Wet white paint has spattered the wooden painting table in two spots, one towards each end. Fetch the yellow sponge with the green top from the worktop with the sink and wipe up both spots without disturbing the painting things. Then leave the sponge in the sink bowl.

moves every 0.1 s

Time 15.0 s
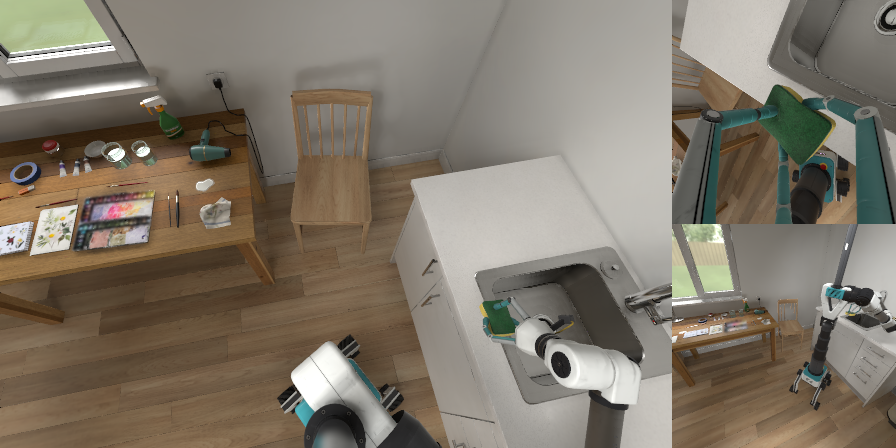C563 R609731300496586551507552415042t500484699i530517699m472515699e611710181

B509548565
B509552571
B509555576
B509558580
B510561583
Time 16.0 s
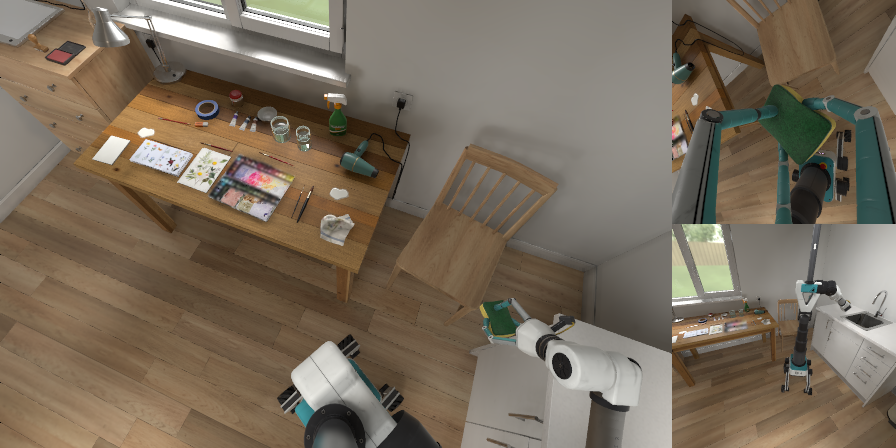C563 R610731299496586551507551414042t500484699i530517699m472515699e611710177

B509561583
B509559580
B509556576
B509552571
B508547565
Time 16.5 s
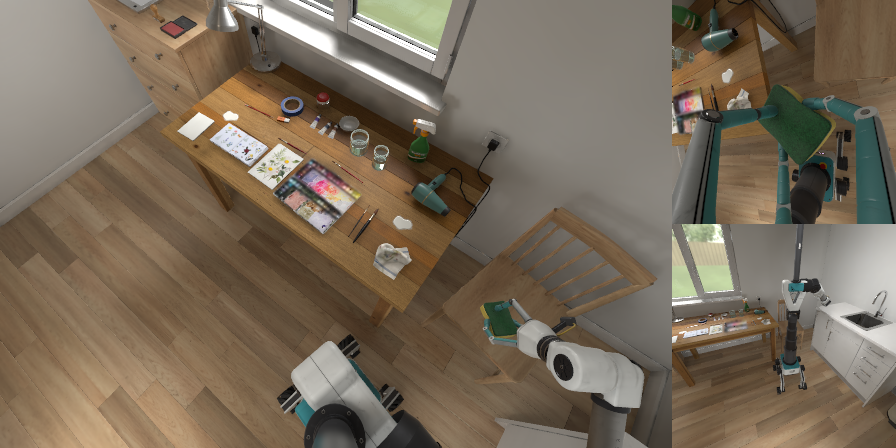C563 R611731298496586551507551414042t500484699i530517699m472515699e612710182

B508543558
B507538552
B506532544
B505526536
B504520527
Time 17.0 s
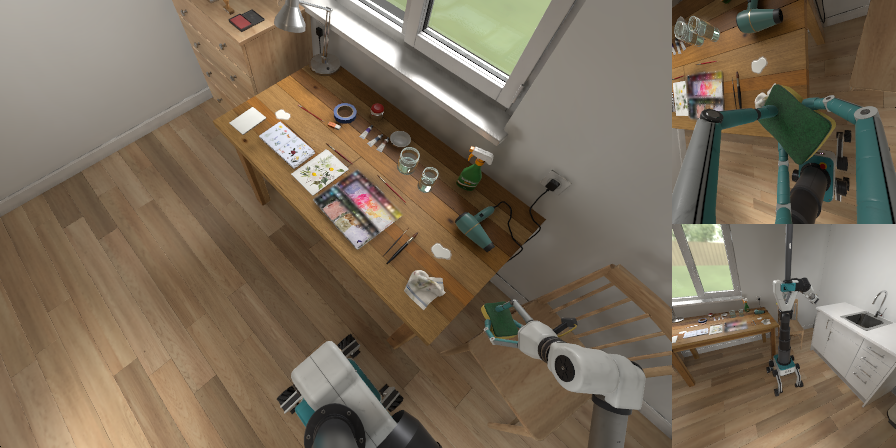C563 R612731297496586551507551414042t500484699i530517699m472515699e613710178

B503514519
B502507510
hold
hold
hold
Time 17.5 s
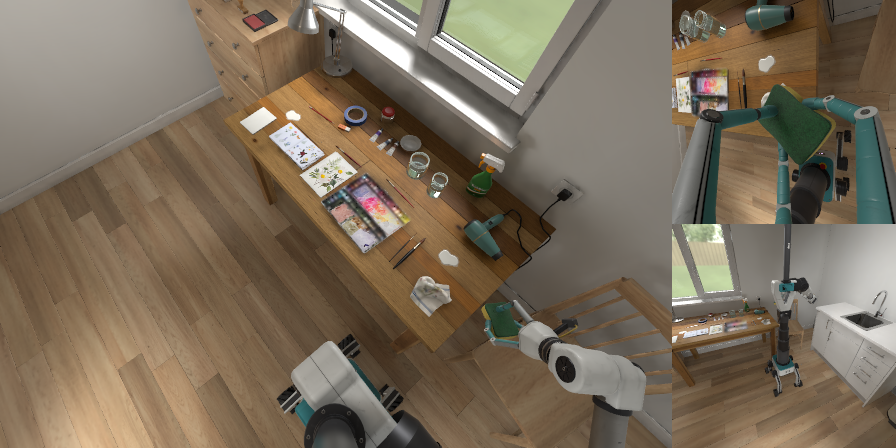C563 R612731297496586551507552415042t500484699i530517699m472515699e613710181

hold
hold
R497500503
R497505511500498500500
R498511521501496500500
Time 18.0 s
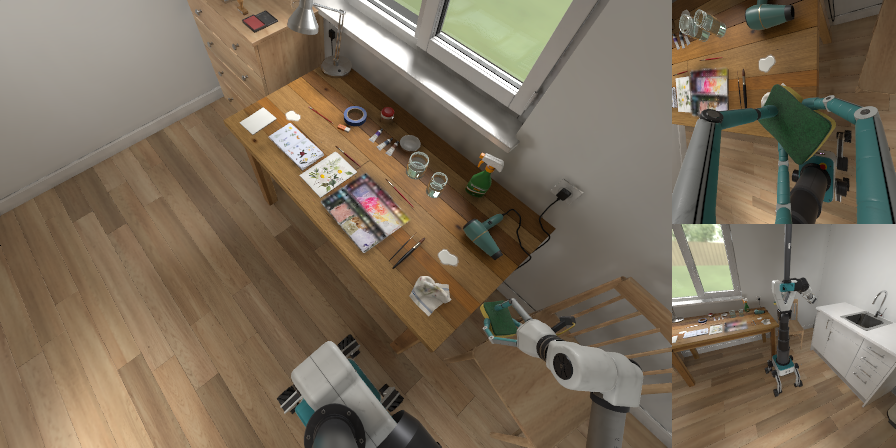C563 R611732299495586551508552415042t500484699i530517699m472515699e612710183

R497521536502492501500
R497528547503490501500
R496533554503489501500
R497535557503488500500
R496536558504488500500
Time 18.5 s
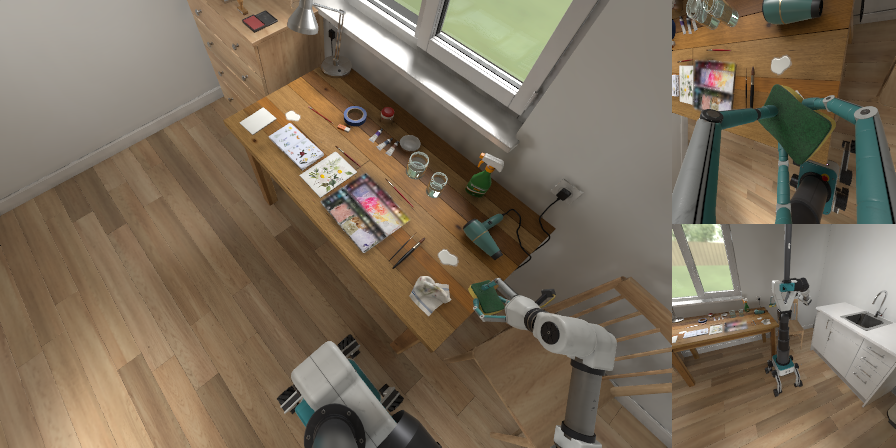C563 R610743316487584553517554418042t500484699i530517699m472515699e611716196

R496536558504488500500
R496536558504488501500
R497535559504488501500e488510550
R496536559504488501500e487508552
R496536559504488500500e486505554
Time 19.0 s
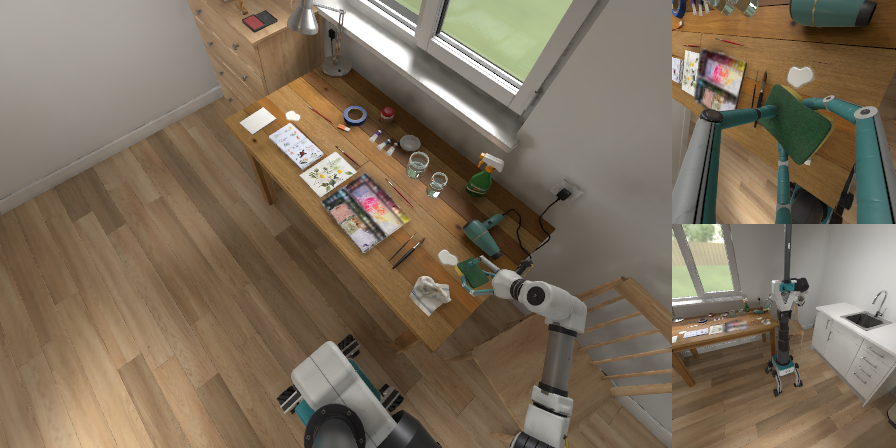C563 R608759341475581553531559425042t500484699i530517699m472515699e607720216

R496536558504488500500e486500556
R497537557504487500500e485496559
R496540554504488500500
R497544550503489500500
R497547538502492500500
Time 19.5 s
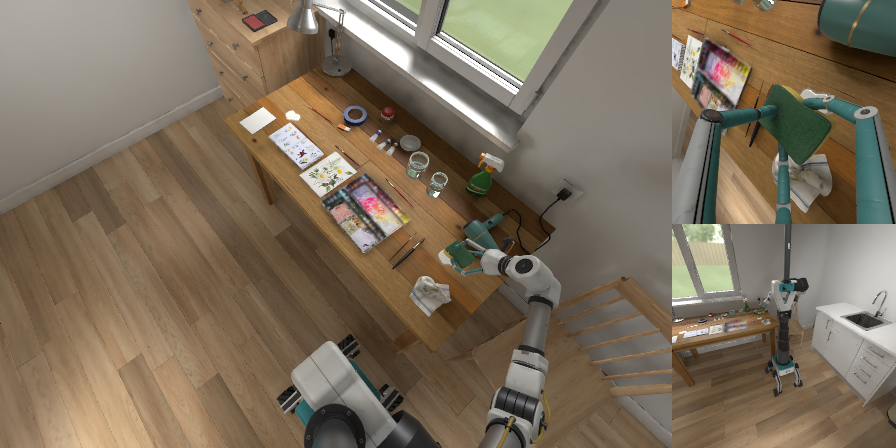C563 R607774362465578552542563434042t500484699i530517699m472515699e601719239

R497547526
R498544514501499499500
R498538506
R499529501
R498520500
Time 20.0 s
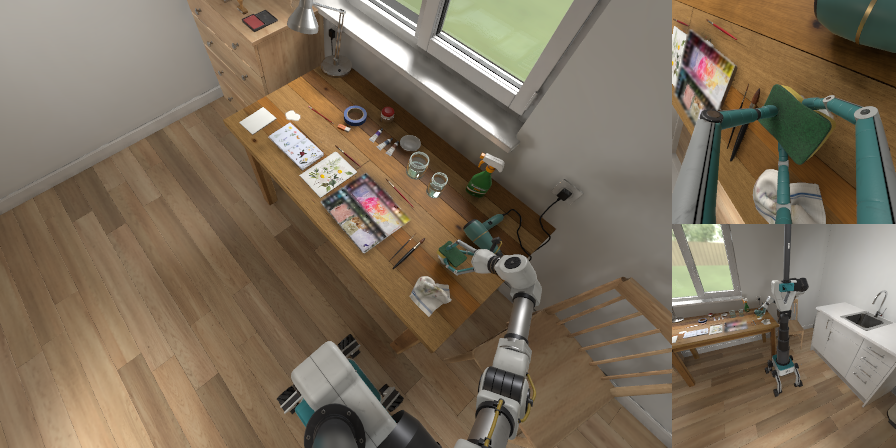C563 R607790367464578552544563436042t500484699i530517699m472515699e596717250

R499511499
hold
R499501500
hold
hold
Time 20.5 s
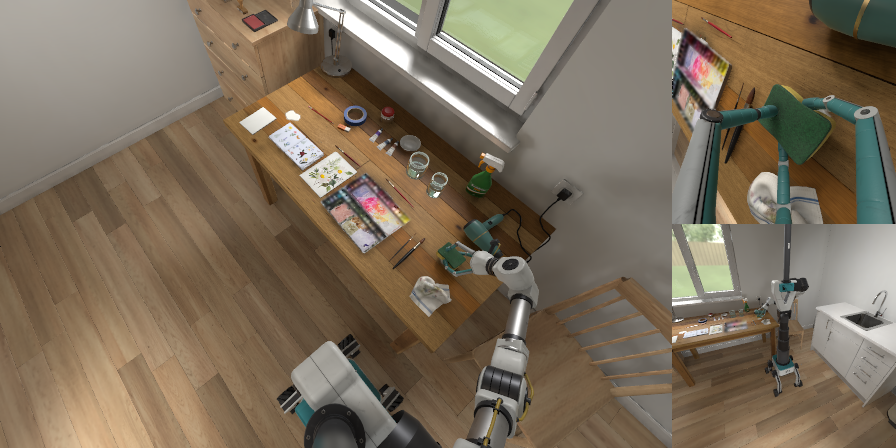C563 R607793367464578552544563436042t500484699i530517699m472515699e595718250

hold
hold
hold
R499498500
hold
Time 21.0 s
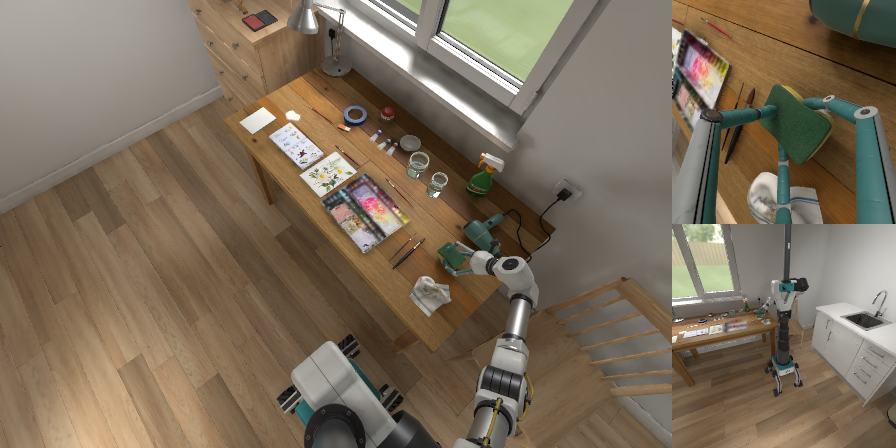C563 R607793367464578552544563436042t500484699i530517699m472515699e595718250

hold
R499500500
R499502499
R499504500
R498506499
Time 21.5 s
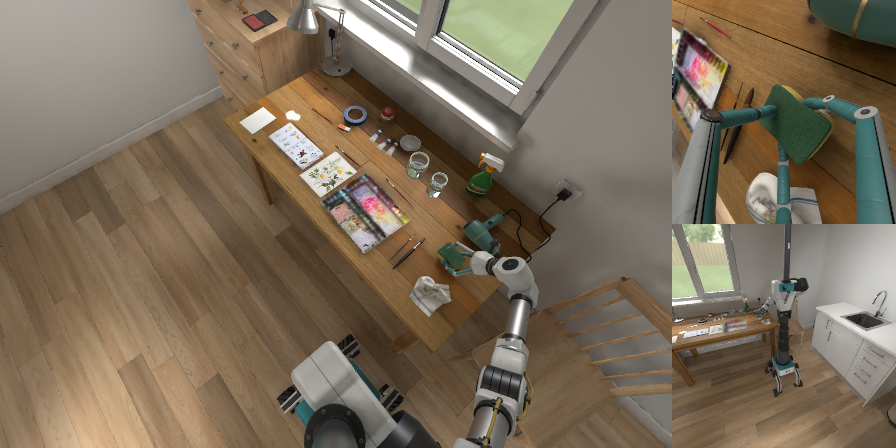C563 R607794367464578552544563436042t500484699i530517699m472515699e595717251

R498507500
R498507500
R498507500
R499506500
R499506500
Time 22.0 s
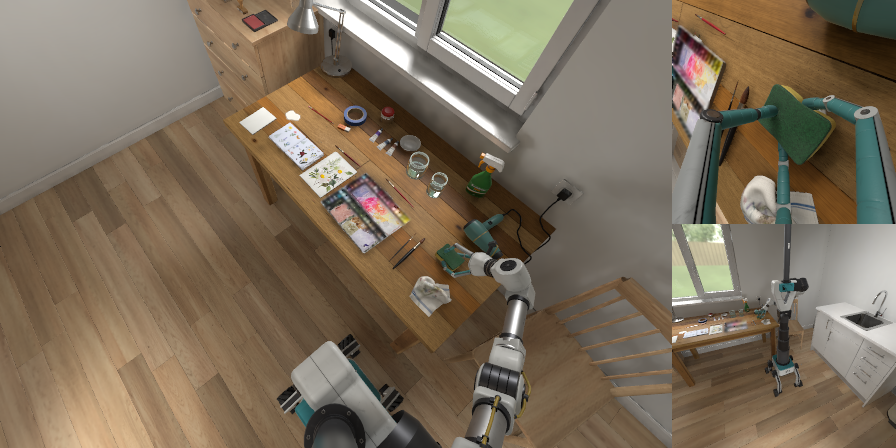C563 R607797367464578552544563436042t500484699i530517699m472515699e594717252

R499506499
R499507499
R499507499
R499498500t500504499
hold
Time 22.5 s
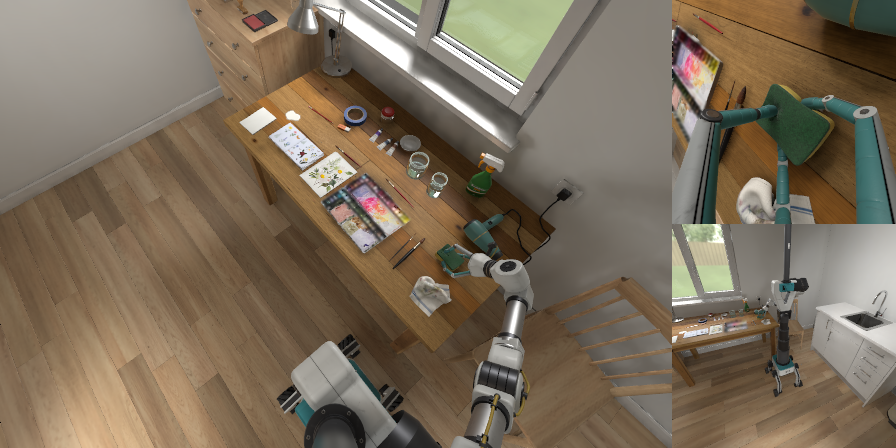C563 R608798368464577552544563436041t500483699i529515699m472514699e594717253

hold
Ri493497499
hold
hold
hold
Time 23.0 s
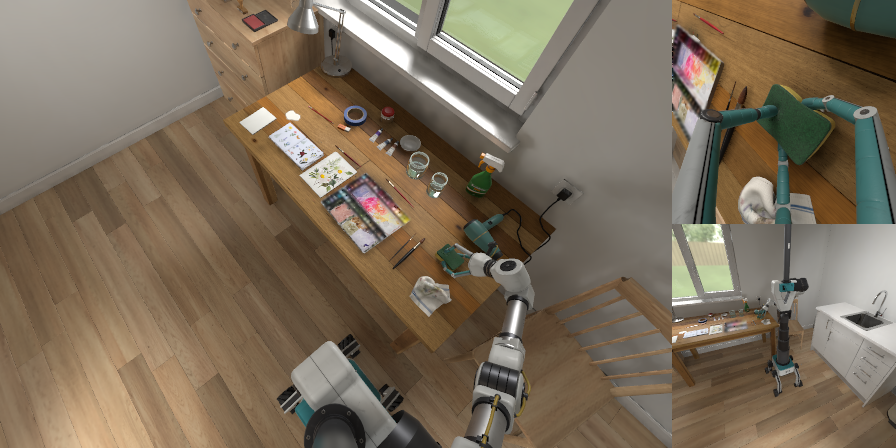C563 R607798367464578552544563436041t500484699i529516699m472514699e594717253

R498500499
R498501499
R498503499
R499504500
R498505501
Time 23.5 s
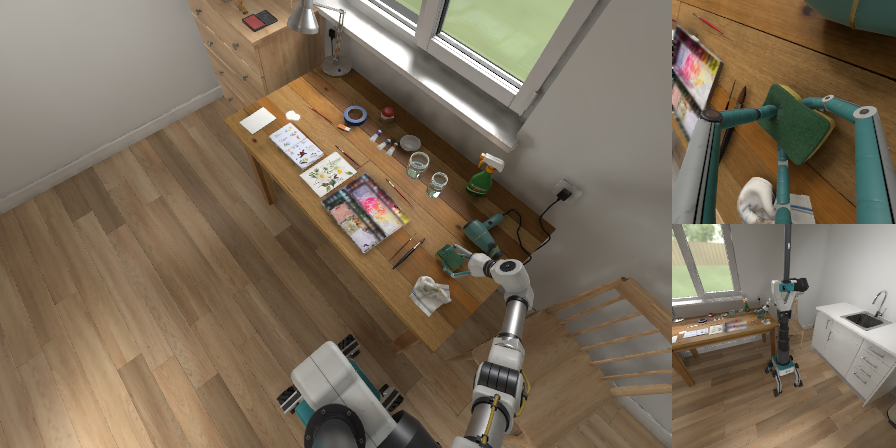C563 R607798367464578552544563436041t500484699i529515699m472514699e594717253

R496505504
R493505504m508498499
R491504504
R489503500
R489503496
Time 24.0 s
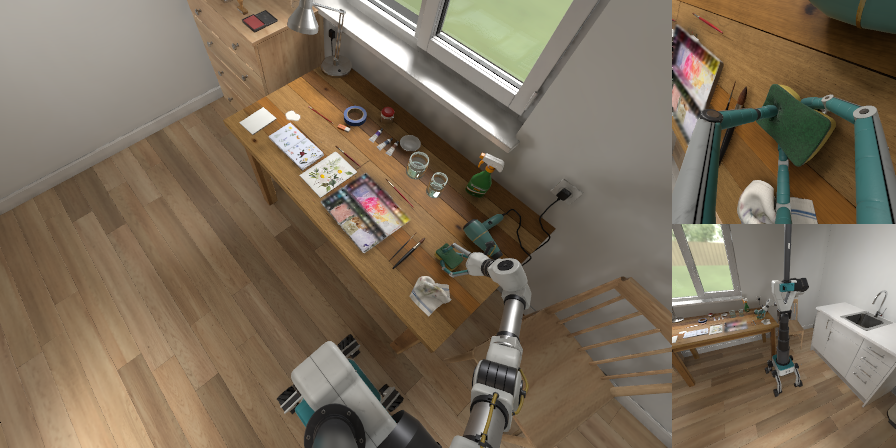C563 R606799369465578552544563436040t500484699i530515699m473514699e593717254

R492502492
R495503490
R500503489
R505503490t500505499
R510503492
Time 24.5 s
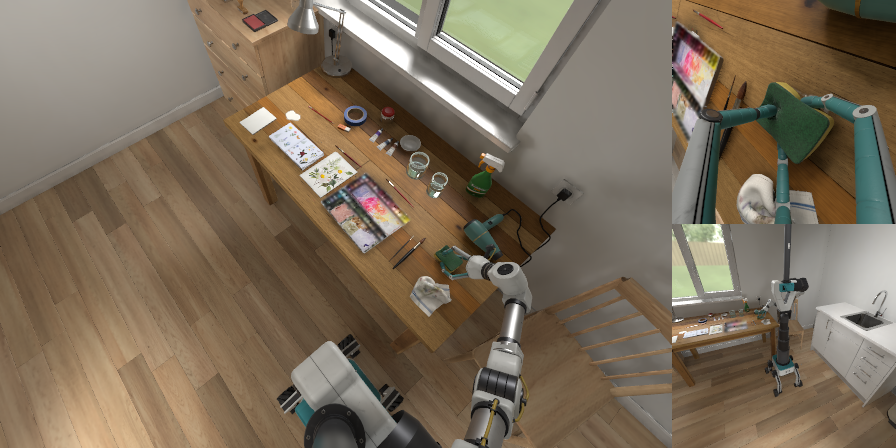C563 R606799366465577553544563436040t500482699i530513699m474512699e594720250

R513504497
R514504502
R512503508i493500499m507500499
R508503513t500507498
R502503516
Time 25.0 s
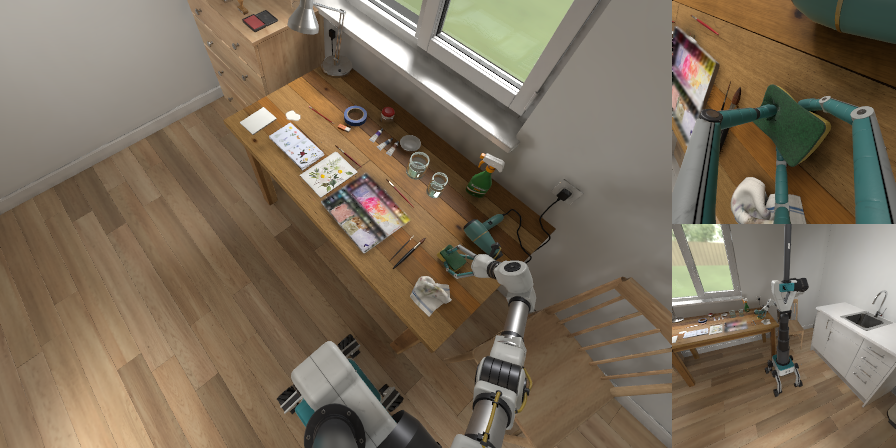C563 R611799368464577552544564436038t500483699i526513698m471511699e595715256

R494503517
R487503515
R481503509
R477502503
R476503495
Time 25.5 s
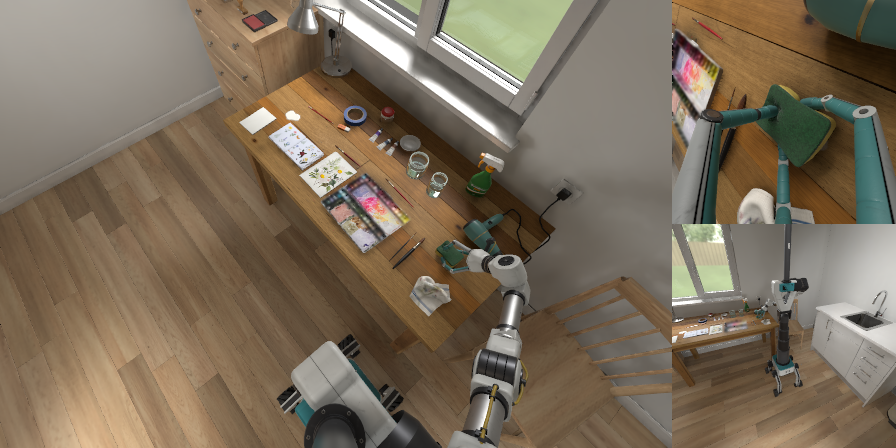C563 R608799372465578552544563436038t500484698i528514699m474514698e592713260

R477503489
R483503483
R488503479
R496503477
R503504478
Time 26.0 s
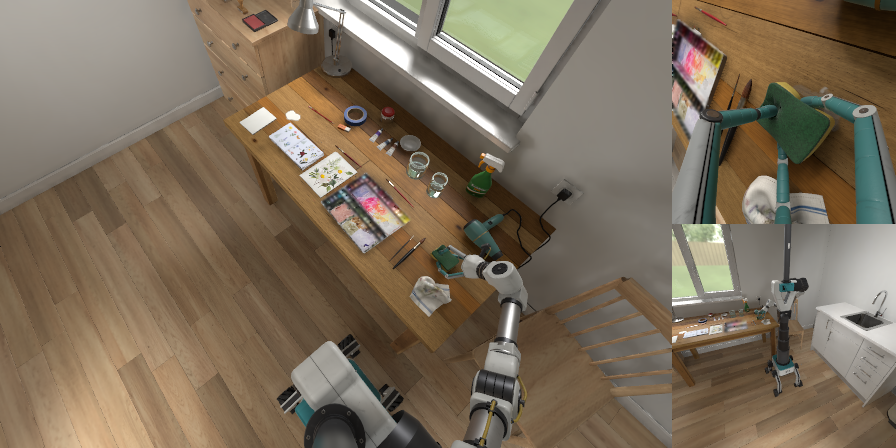C563 R602799366465578553544563436039t500483699i530513699m475512698e593721249

R510504481
R516504486
R519504492
R522504497
R521503504
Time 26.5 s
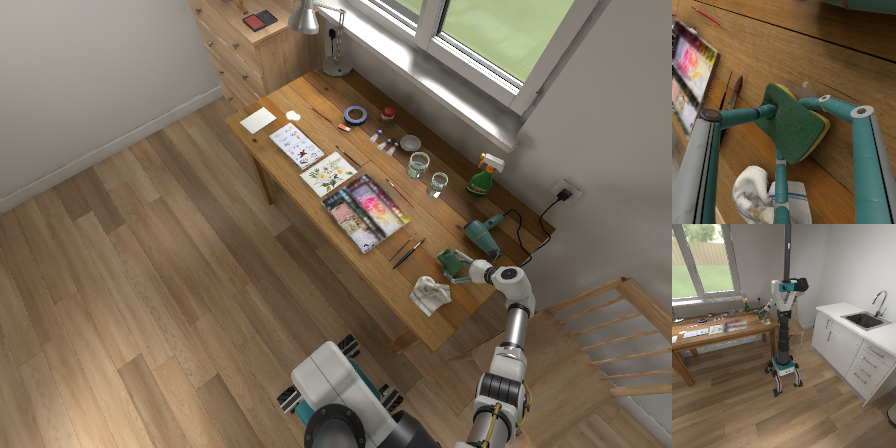C563 R609799362464577552544564437038t500482699i527512699m472511699e595720247

R520503509
R515503515
R511503518
R504503521
R497503521
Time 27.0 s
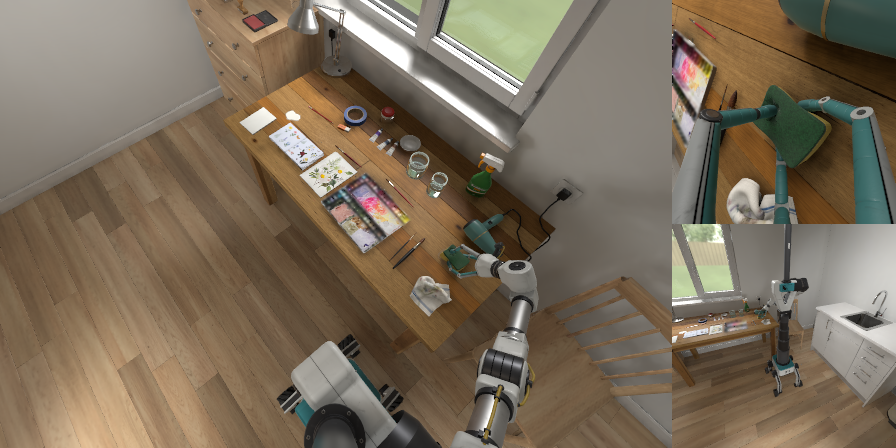C563 R614799369464577552544564436038t500483699i525513698m471512699e595711260

R490503520
R483502516
R478502511
R475503505
R474503498
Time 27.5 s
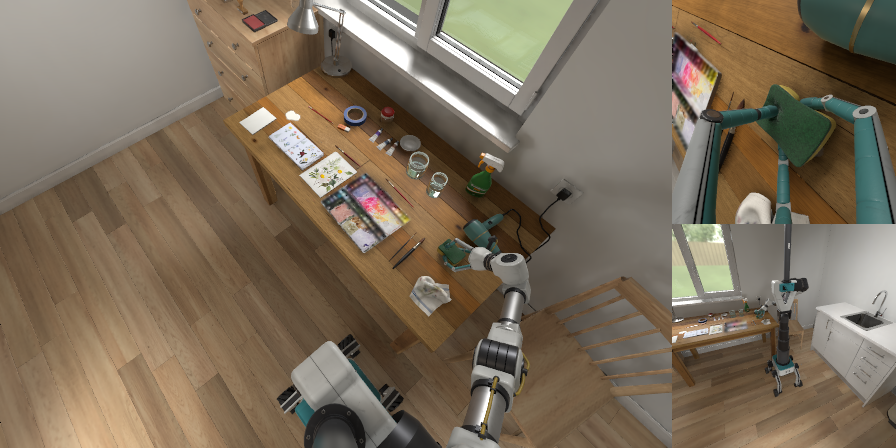C563 R609799374465578552544563436038t500484698i529514699m474514698e592708265

R474503492
R477503486
R481503482
R487503478
R493503477
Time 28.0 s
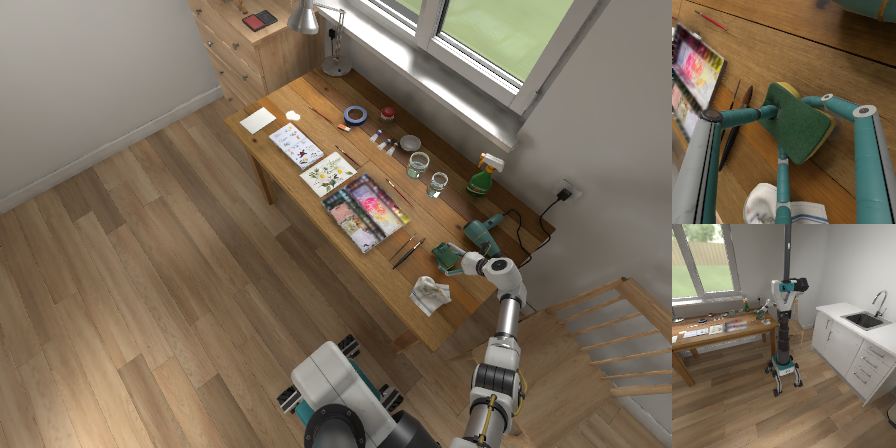C563 R603799369465578553544563436039t500484699i530514699m475513698e593718252

R500504477
R507504478
R509504482
hold
hold
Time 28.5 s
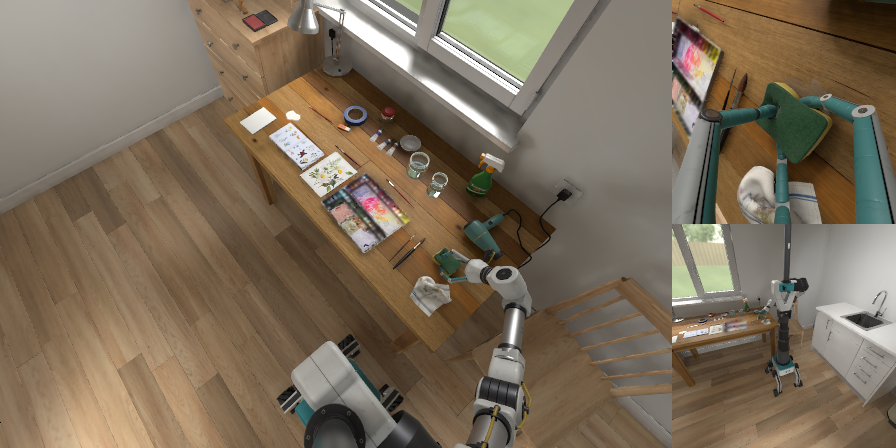C563 R604799363464577553544564437039t500483699i529512699m474511699e595722245

hold
hold
R500490498
R501478497
R501459497
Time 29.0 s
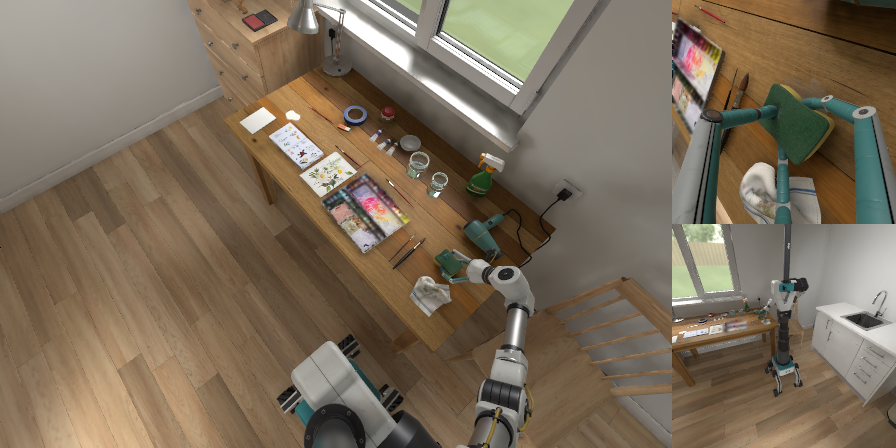C563 R605796361464578552544563436039t500484699i529515699m473514699e596721243

R500443496
R500435489
R501435478500501500500
R501443464498506500500e522498456
R502452452496512499500e519501445
